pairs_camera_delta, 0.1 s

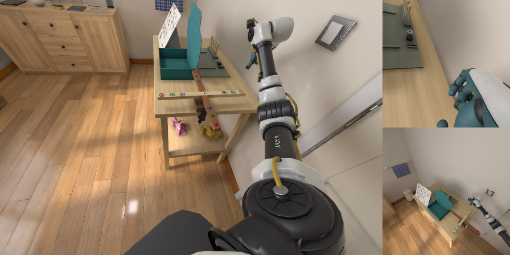R 285 -308 706, -29 54 79, 48 -63 61, 26, tips 16 18 106, 16 75 108, 6 44 74, -10 40 66, -21 39 59. Base. Head -40 42. Camera 498, 10 -64 -76

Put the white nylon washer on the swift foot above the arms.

position x=+28 y=-13 z=+2 rotation rx=+3.1 ry=-2.4 rz=+6.4 thumb thumb_x=+0 thumb_y=+0 thumb_z=+1 index index_x=+0 index_y=+0 index_z=+0 middle middle_x=+0 middle_y=+0 middle_z=+0 ring ring_x=+0 ring_y=+0 ring_z=+0 little little_x=+0 little_y=+0 little_z=+0 | base forward=+0 left=+0 turn_left=+0.0 | head pan=+0.1 tilt=+0.0
